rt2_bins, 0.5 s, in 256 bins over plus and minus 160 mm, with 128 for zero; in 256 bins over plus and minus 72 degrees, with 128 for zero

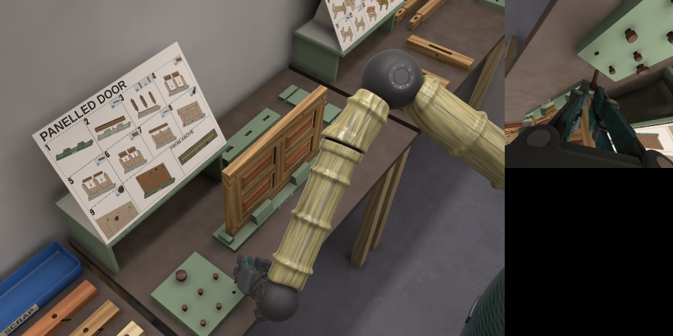R 671 153 104, 64 -39 -66, 74 54 40, 12. Camera 285 661 1187, 38 -54 -75, -81 -58 0

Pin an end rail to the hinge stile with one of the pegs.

0 126 96 109 187 130 70 255
